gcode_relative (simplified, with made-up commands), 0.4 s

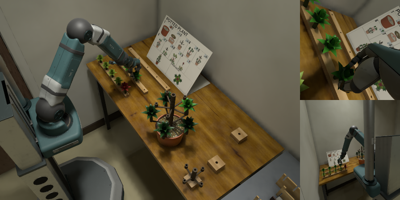R 560 245 832, 6 -9 -99, 84 55 0, 26, tips 15 18 124, 15 75 125, 6 43 74. Base. Camera 104 -806 1976, 29 56 -77, 88 -47 0

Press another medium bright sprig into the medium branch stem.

G91 G1 X0.0 Y0.0 Z0.0 A0.0 B0.0 C0.0 S16.6
M100 (thumb) 0.2 4.0 0.1
M100 (index) 0.1 -6.1 0.0
